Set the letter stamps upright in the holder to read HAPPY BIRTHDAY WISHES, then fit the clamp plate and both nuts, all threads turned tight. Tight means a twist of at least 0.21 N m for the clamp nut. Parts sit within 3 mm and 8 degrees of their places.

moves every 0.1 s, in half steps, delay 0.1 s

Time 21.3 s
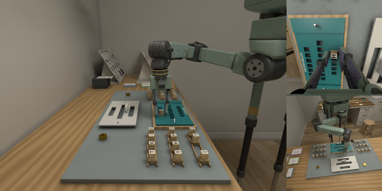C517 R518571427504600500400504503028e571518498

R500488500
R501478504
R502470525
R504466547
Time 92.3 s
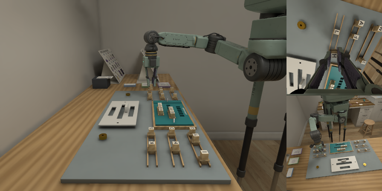C517 R511558495500600500596500529017e600507507

R527500425498390500500e499522504
R524502427498390500500e497524504
R524502427498388500500e496512501
R524500427498390500500e496490497
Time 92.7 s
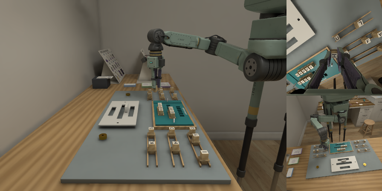C517 R516558479499600500548500588017e601511508

R524500427498392500500e492490497
R525500425498388500500
R524500427498390498500e480510499
R524500429498390498500e483488495
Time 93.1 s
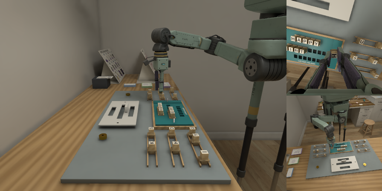C517 R521557464500600499471501596017e600511507

R524500429498392498500e479488494
R524500429498392500500
R522502431498398500500e467506492
R520506442500412500500e475486490
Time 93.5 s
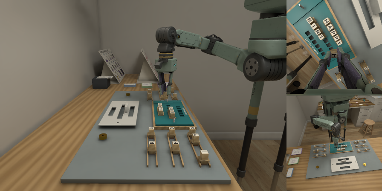C517 R526557449501600499412502547017e594510506

R515524462500442500500e485492493
R507540483498472500500
R501542494498490500500
R500530498
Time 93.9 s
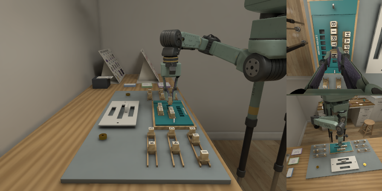C517 R529562440502600500400502504017e591510505

R500516498
hold
hold
hold
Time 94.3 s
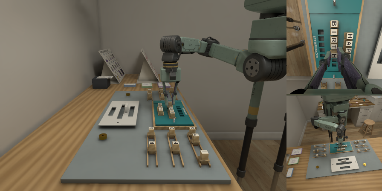C517 R529566440502600500400502503017e590512506

R500500500
R500504500
R500506500
R500510500
R500510500
R500510502
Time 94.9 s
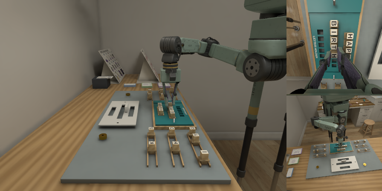C517 R529568440502600500400502503017e590513506

R500510502
R500512500
R500510500
R500508500
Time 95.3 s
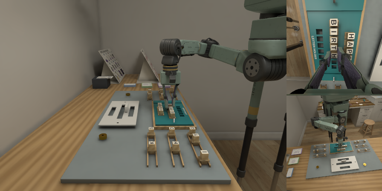C517 R529570440502600500400502503017e590514506

R500506500
hold
hold
R500500500500500500511
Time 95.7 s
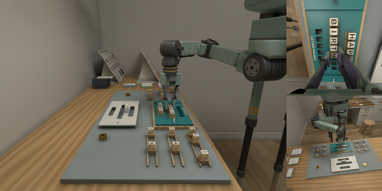C517 R529571440502600500400502503017e590514506

hold
hold
hold
hold
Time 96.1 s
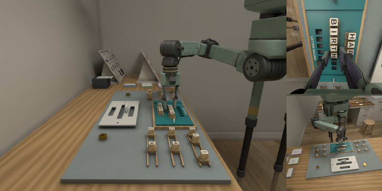C517 R529571440502600500400502503028e590514506

hold
R498496500
R498486498
R498474486
R498466463
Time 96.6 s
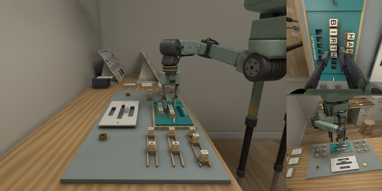C517 R529569440502600500400502503028e590514506

R493470436
R491484411
R489496395
R488500390500500502500
